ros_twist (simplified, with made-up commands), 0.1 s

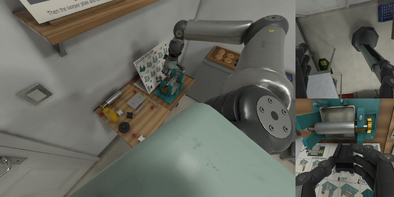R 501 -512 232, 19 -15 -97, -24 95 -19, 29, tips 0 -24 145, 23 22 146, 0 23 147, -23 22 147. L 293 468 577, 0 -2 -100, 0 -100 2, 126, tips 0 76 145, 23 -74 147, 0 -74 147, -23 -74 147. Base. Head -36 56. Camera 110 -42 767, 45 -32 -83, -59 -81 0

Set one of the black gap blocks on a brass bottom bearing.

right_twist: {linear: {x: 0.026, y: -0.236, z: -0.001}, angular: {x: -0.06, y: 0.02, z: -0.07}}
right_gripper: {position: 0.014}
right_thumb: {thumb_x: 0.000, thumb_y: 0.000, thumb_z: 0.000}
right_index: {index_x: 0.000, index_y: 0.000, index_z: 0.000}
right_middle: {middle_x: 0.000, middle_y: 0.000, middle_z: 0.000}
right_ring: {ring_x: 0.000, ring_y: 0.000, ring_z: 0.000}
left_twist: {linear: {x: 0.000, y: 0.000, z: 0.000}, angular: {x: 0.00, y: 0.00, z: 0.00}}
left_gripper: {position: 0.126}
left_thumb: {thumb_x: 0.000, thumb_y: 0.000, thumb_z: 0.000}
left_index: {index_x: 0.000, index_y: 0.000, index_z: 0.000}
left_middle: {middle_x: 0.000, middle_y: 0.000, middle_z: 0.000}
left_ring: {ring_x: 0.000, ring_y: 0.000, ring_z: 0.000}
cmd_vel: {linear: {x: 0.000, y: 0.000}, angular: {z: 0.00}}
head: {pan: 0.00, tilt: 0.00}
